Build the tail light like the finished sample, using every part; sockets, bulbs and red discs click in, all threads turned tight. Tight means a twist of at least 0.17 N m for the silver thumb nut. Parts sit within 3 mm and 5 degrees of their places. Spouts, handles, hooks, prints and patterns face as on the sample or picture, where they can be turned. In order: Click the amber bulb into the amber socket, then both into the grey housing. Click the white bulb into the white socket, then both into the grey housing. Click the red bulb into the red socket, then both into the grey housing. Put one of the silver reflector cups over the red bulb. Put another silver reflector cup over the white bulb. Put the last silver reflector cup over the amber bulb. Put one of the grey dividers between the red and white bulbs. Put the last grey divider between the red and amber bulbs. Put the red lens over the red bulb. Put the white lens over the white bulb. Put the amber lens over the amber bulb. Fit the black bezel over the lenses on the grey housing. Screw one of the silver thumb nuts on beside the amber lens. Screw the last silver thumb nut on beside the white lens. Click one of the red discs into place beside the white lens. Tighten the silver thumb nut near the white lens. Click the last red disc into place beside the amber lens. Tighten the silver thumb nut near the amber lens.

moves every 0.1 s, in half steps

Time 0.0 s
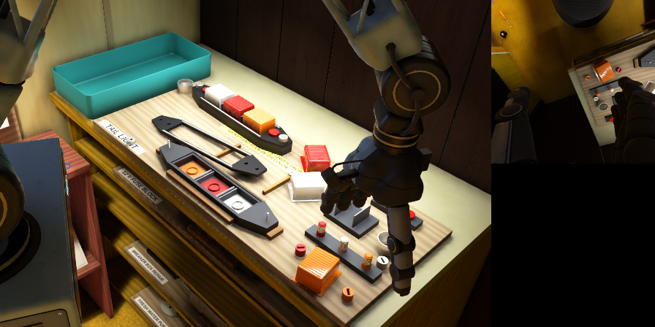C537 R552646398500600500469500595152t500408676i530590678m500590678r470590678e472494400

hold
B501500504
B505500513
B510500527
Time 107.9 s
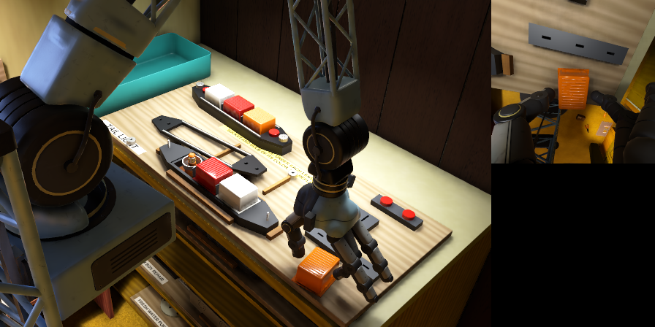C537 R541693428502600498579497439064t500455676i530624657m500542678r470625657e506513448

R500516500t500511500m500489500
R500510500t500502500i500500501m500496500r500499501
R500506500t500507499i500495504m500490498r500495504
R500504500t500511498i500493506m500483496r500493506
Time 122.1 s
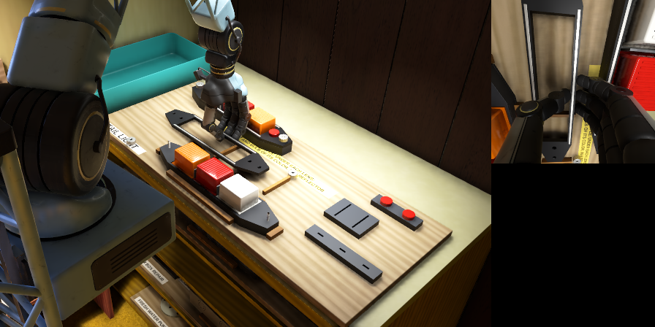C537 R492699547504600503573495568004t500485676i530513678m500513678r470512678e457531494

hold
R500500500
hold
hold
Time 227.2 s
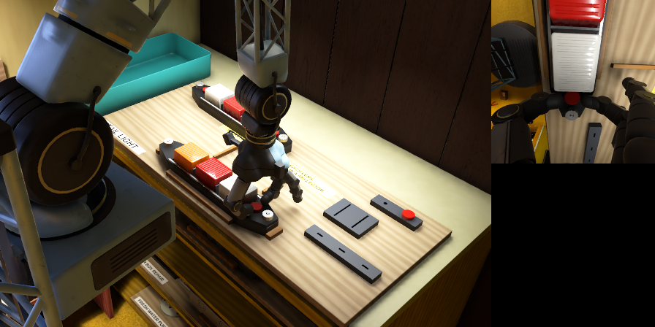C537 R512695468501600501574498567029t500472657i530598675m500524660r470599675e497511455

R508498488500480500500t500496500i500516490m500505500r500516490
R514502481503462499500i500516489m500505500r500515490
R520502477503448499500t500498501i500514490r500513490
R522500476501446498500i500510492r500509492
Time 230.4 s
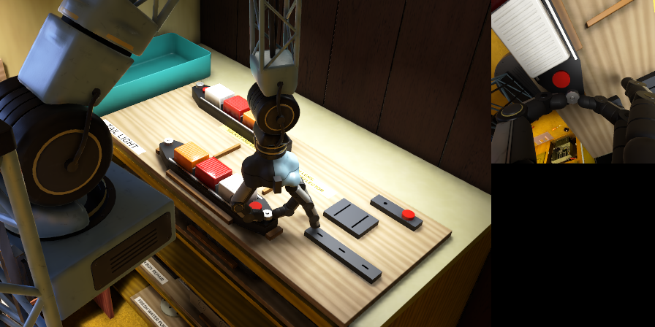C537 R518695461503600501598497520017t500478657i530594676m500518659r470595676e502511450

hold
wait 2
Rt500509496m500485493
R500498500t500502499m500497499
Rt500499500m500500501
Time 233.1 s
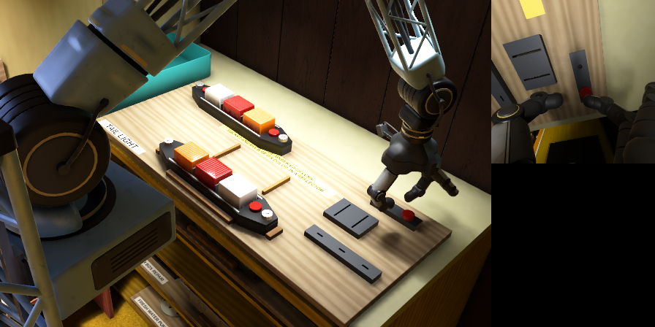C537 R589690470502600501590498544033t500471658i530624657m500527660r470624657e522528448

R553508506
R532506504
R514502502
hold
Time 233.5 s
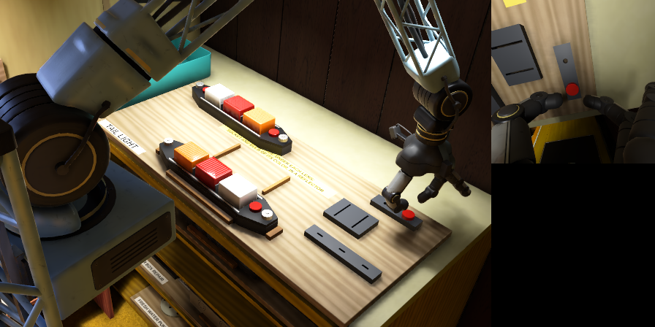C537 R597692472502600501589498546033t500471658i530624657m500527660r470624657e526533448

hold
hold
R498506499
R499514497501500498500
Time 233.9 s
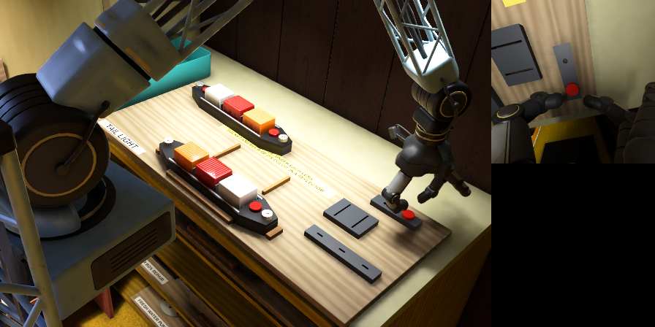C537 R597692472503600501589497545033t500471658i530624657m500527660r470624657e526533447

R499524497
R498528499
R500526500
R500520500t500502500m500498500
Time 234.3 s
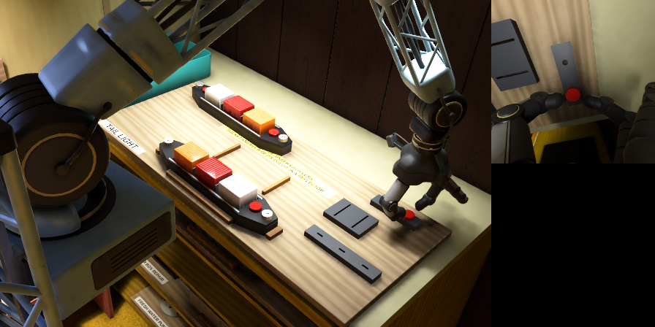C537 R597697471503600501589496545033t500471658i530624657m500527660r470624657e528536448

R500514500t500505500m500495500
R500508500m500495500
R500504500t500504500m500495500
Rt500503500m500495500
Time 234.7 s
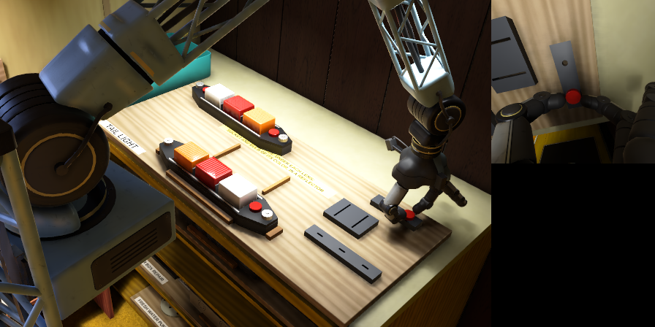C537 R597699471503600501589496545023t500475658i530624657m500522660r470624657e529537448

Rt500503500m500495500
Rt500503500m500500499
Rt500499499m500499499
Rt500501498i500498502m500494497r500499501
Ri500496504r500496503
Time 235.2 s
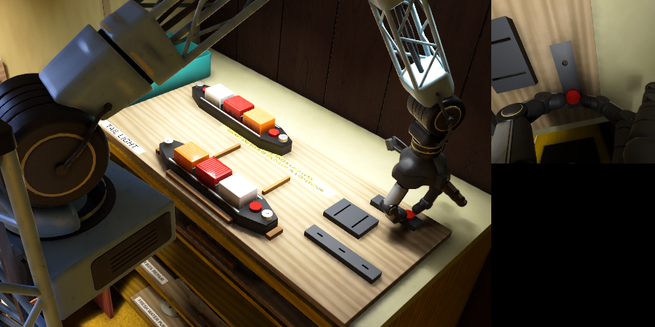C537 R597699471504600501589496545021t500477658i530624657m500521660r470624657e529537448

Rt500502499i500495504m500494498r500495504
Rt500503499i500495504m500494498r500495504
Ri500495504m500493498r500492506
Rt500504499i500493505m500492497r500492506
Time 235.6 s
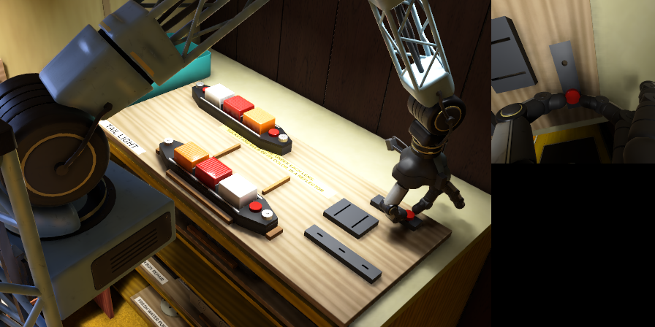C537 R597699471504600501589496545020t500477658i530618663m500520660r470618663e529537448

Rt500505498i500492505m500491496r500492506
Ri500493505m500490496r500492505
Rt500506497i500492505m500489495r500493504
Ri500492505m500488495r500494504
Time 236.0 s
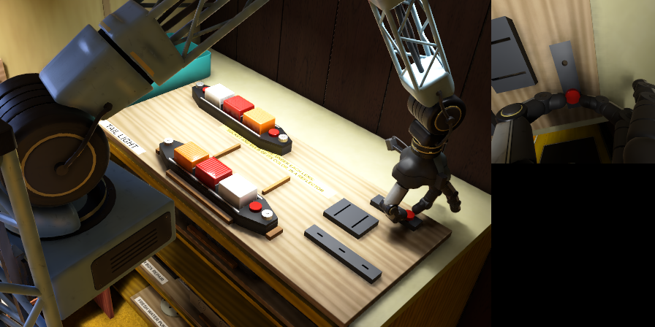C537 R597699471504600501589496545020t500477658i530610668m500520660r470608669e529537448

R498498499t500507497i500493504m500487494r500492504
R498490499i500493503r500493504
R496480501i500494503r500494503
R474470509500498500500i500494503r500495502
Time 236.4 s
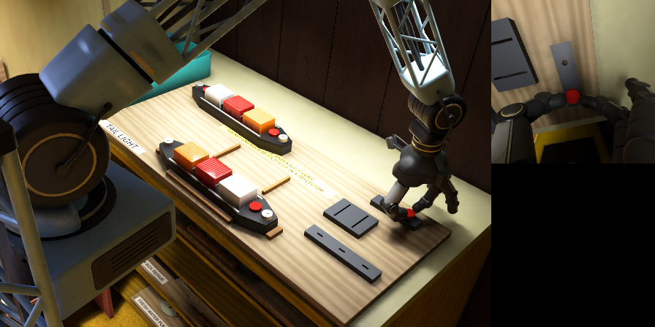C537 R597698471504600501589496545019t500477658i530599674m500520660r470599674e528536448

R448466519
R418472533500498500500
R394478542500496500500t500507496i500498501r500498501
R378484547
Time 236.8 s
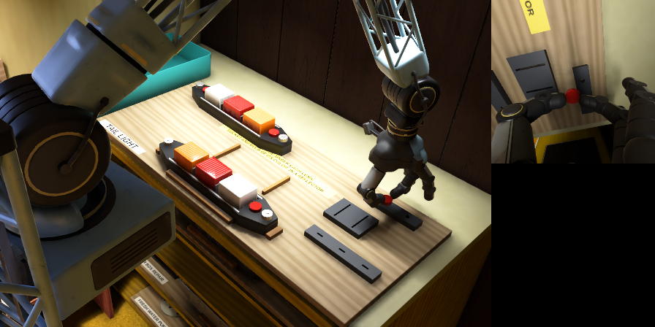C537 R581692477504600502588496547019t500477658i530596676m500519660r470596676e519527451

R373484548499496502500
R373486548499494502500
R373486548499494502500
R373486548499494502500
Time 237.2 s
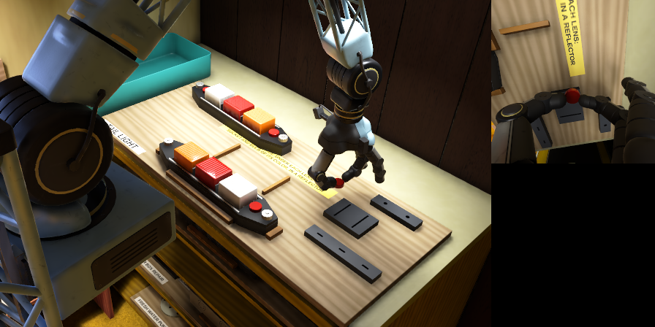C537 R559689486504600502587496550019t500477658i530595676m500519660r470594676e504518458

R373486548
R373488548500496500500e414474538
R373488548500494500500
R373488548499494502500
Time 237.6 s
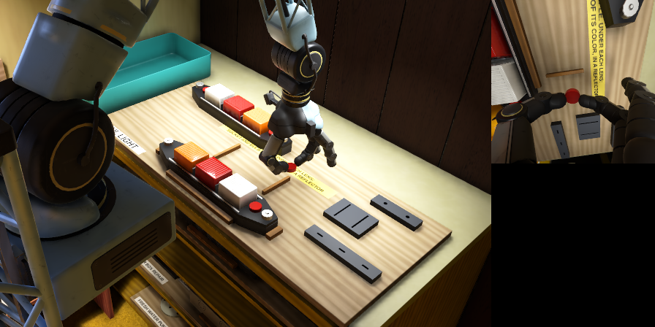C537 R529686496504600502584495553019t500477658i530595676m500519660r470594676e486512465

R375486548499494502500
R373486548499494502500
R373486550499494502500
R373488548499494502500
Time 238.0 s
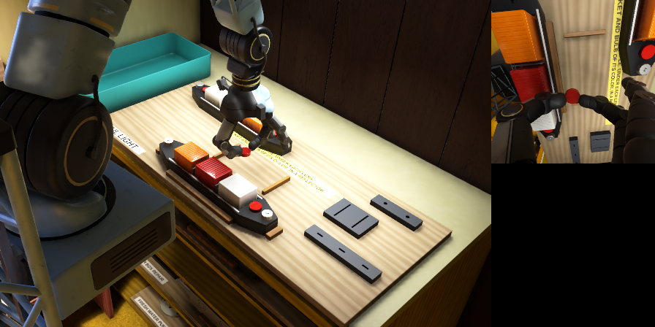C537 R502683506503600502582496557019t500477658i530595676m500519660r470594676e468508470

R376490546
R376492546500496500500
R378498545500496500500
R395512540499496502500
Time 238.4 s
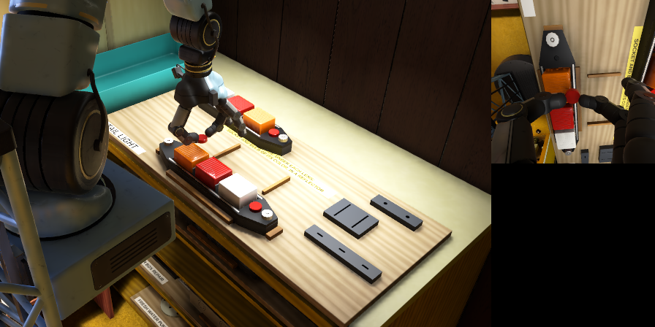C537 R476682516504600502580496559019t500477658i530595676m500519660r470594676e449507474

R419524531
R450528520499498502500
R474524510
R491512503
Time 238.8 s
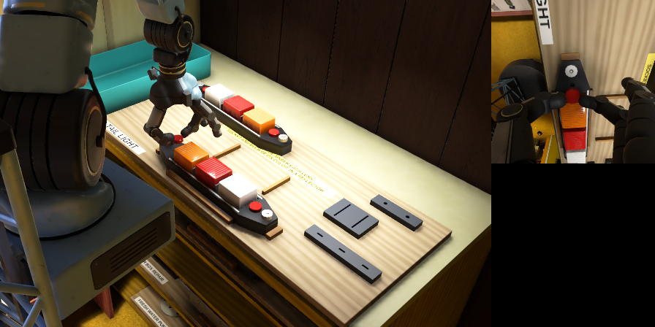C537 R465686520503600501580497560019t500477658i530595676m500519660r470594676e441511479

R498504499502500501500
hold
hold
hold
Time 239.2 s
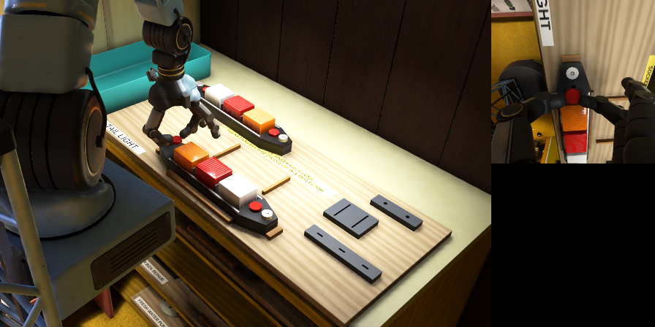C537 R464687520503600502580497560019t500477658i530595676m500519660r470594676e442511479

hold
R502500501
hold
hold
hold
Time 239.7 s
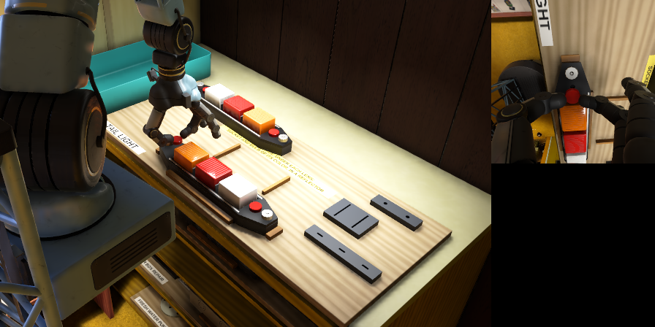C537 R464687521503600502580497560019t500477658i530595676m500519660r470594676e442511479

R502508501502500501500
R501516503
R501520503502500501500
R497520501
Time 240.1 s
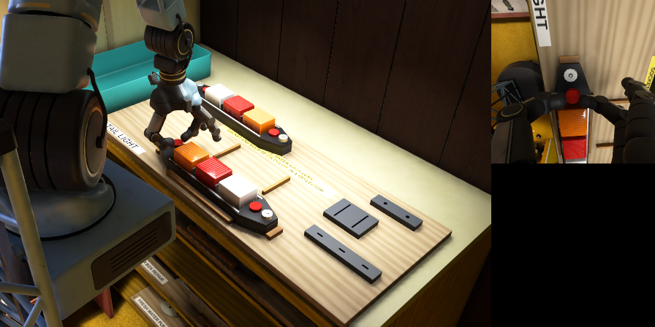C537 R464690521502600503580497560019t500477658i530595676m500519660r470594676e444513481

R498518499
R501516498
R502510501
R500506500
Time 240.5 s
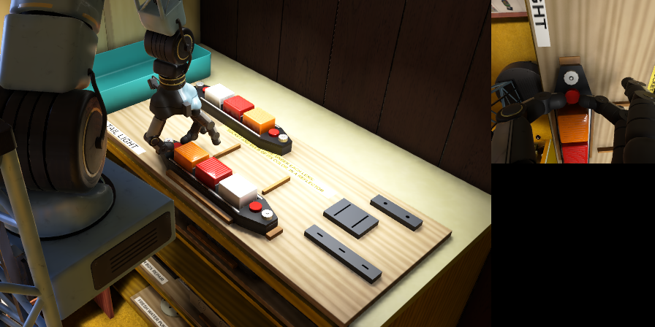C537 R464693521502600503580496560020t500476658i530595676m500519660r470594676e445515483

hold
hold
hold
hold
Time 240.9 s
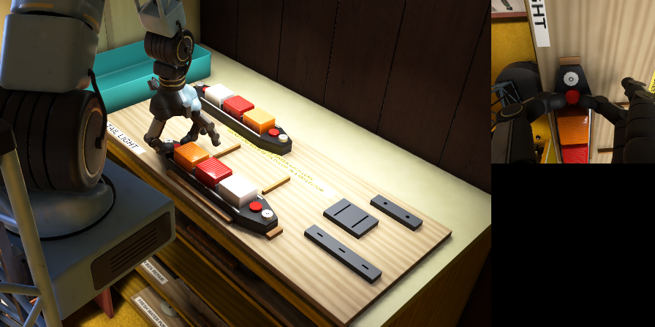C537 R464694521502600503580496560019t500476658i530595676m500519660r470594676e445516483

R503504499t500510494i500501499m500485493r500502499
R503508499t500516491i500503498m500477487r500504498
R501514498t500519489i500502499m500471482r500503499
R501520498t500519489i500501500m500470481r500501500
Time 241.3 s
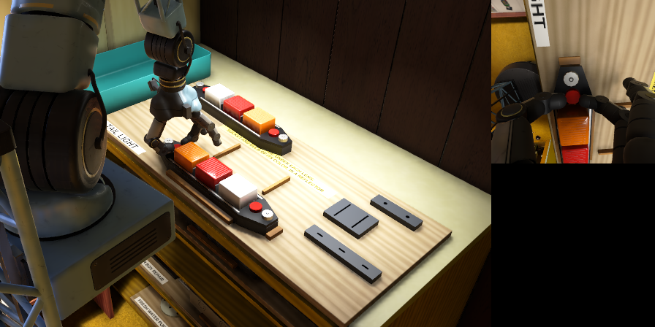C537 R464694521502600503580496560020t500477657i530597675m500520660r470598675e446516484

R501522498i500498501m500469480r500498501
R501524498
hold
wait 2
R501514498t500510496m500483492
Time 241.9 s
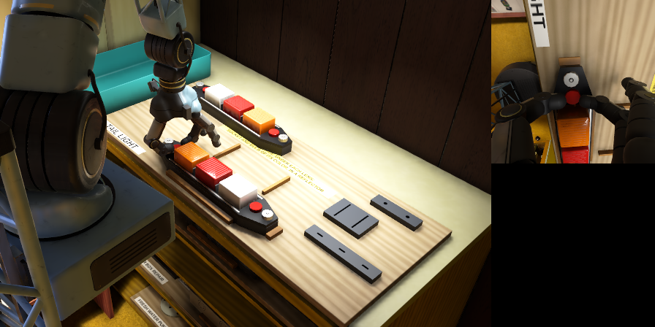C537 R464695521502600503580496560020t500477656i530595676m500520659r470595676e446516484

R501506498t500500501m500499500
R501506498t500499500m500500501
Rm500501500
Rt500498500
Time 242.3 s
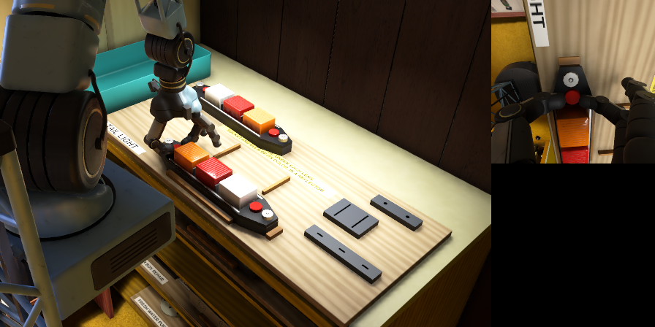C537 R464695521502600503580496560021t500476657i530595676m500520659r470595676e446516484

Rt500498500m500502501
R501502498t500494501i500502499m500506501r500502499
R500500500500498500500t500497501i500510495m500505501r500510495
R497498503500492500500t500496500i500512494m500507500r500512494
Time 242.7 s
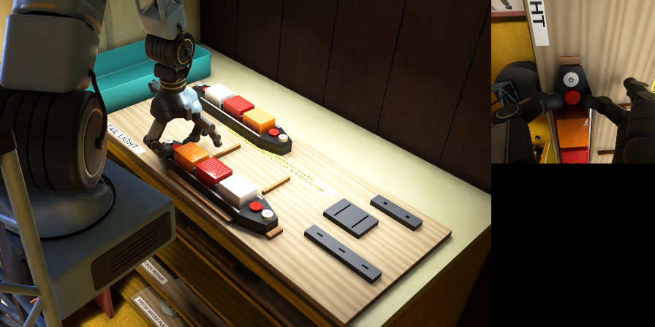C537 R464695521502600503579496561030t500472657i530601673m500525660r470601673e446517484

R491498508500484500500t500496500i500516491m500505500r500516490
R488498513500470500500i500516490r500516489
R484500516500458500500t500498501i500515489r500514490
R484500518498448499500i500510492r500510493
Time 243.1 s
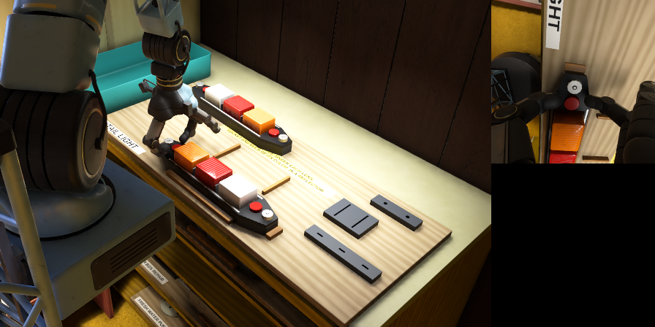C537 R461695524502600503562496578037t500468657i530620662m500529660r470619661e447517484

R482500517498446499500i500505495r500506495
R484500516498454499500i500505496r500503497
R488500513500464500500t500503500m500498500r500501498
R491502508500476500500t500506500m500495500
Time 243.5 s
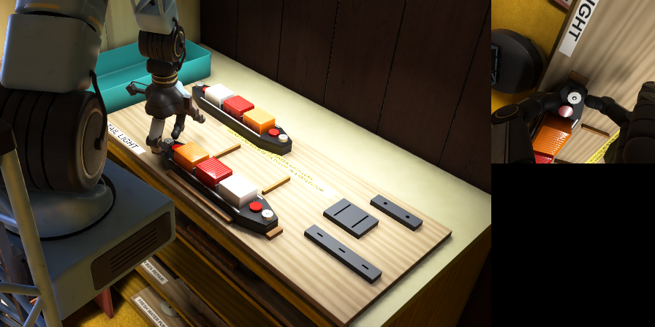C537 R458695527501600503535497594035t500470658i530622660m500528660r470620661e448517485

R496504505500486500500t500509500m500492500
R497504501500494500500t500511500i500503497m500490500
Rt500509500m500490500
Rt500501500m500499500
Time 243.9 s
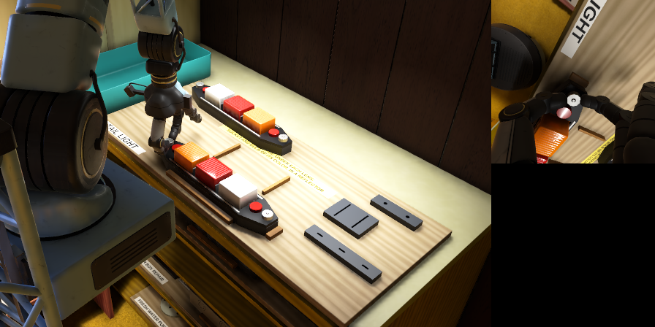C537 R458696527501600503531497595020t500478658i530622659m500521661r470619662e448518485

R500500500t500500497i500501499m500490494r500503497
R500502500500502500500t500506494i500498502m500481488r500500499
R500500500500518500500t500512492i500494505m500475484r500496503
R500498500500538500500i500492506m500478487r500495504
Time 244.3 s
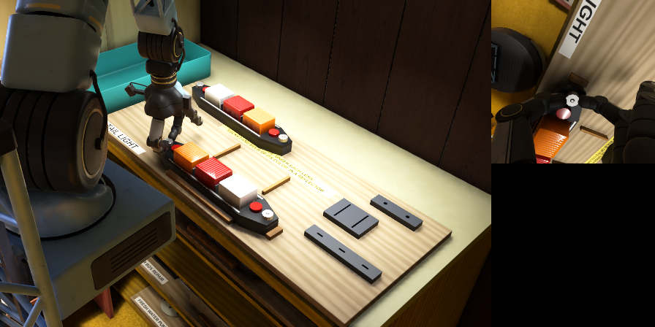C537 R458696527501600503539497592018t500477657i530617664m500518658r470613667e447518485

R500498500500548500500t500515493i500492506m500476487r500496503
R500498500500550500500i500494504r500497502
R500498500500550500500i500498501
R500500500500548500500t500515492r500498501
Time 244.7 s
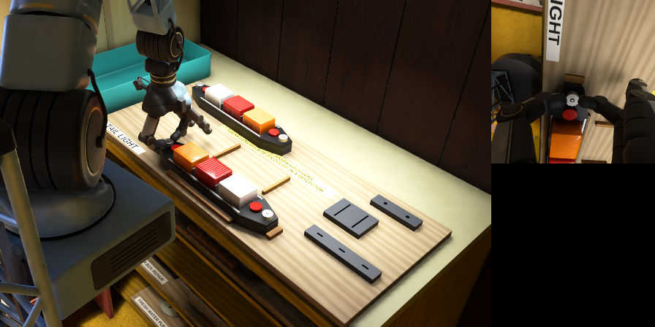C537 R458696527502600502566497575017t500477657i530606672m500518659r470609669e442518486

R500500500501548498500i500502498r500497502
R500500500501548498500r500496502
R500500500500548500500
R500500500500548500500
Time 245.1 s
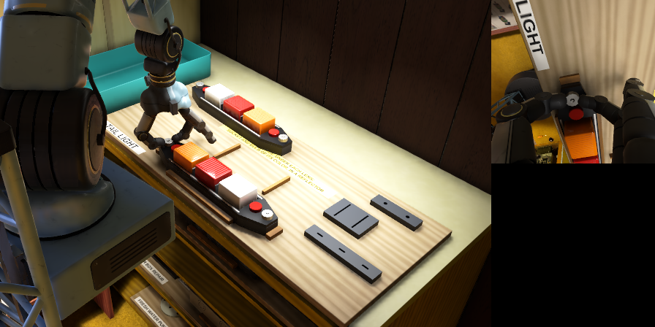C537 R458696527503600501590497544017t500478657i530602674m500518659r470604672e436519487

R500500500500550500500r500496502
R500500500501546498500r500495503
R500500500500528500500
R500498500500510500500
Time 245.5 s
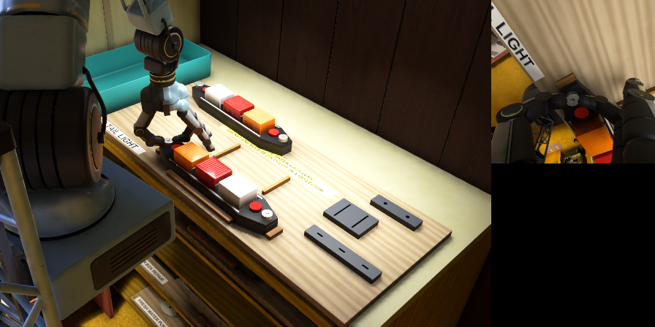C537 R458696527503600500598497519017t500478657i530602674m500518659r470600674e431520488

hold
hold
hold
hold
R500498500500496500500t500508497i500503498m500487494
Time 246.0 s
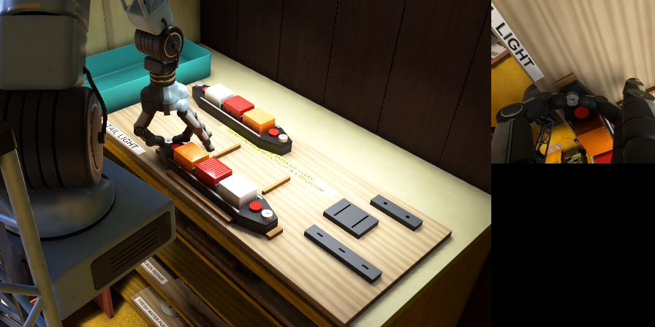C537 R458696527503600500598497520017t500478657i530602674m500518659r470600675e431520488

R500498500500492500500t500501500i500501500m500499500
Rt500499500m500499500
Rm500500499
Rt500499499m500500499
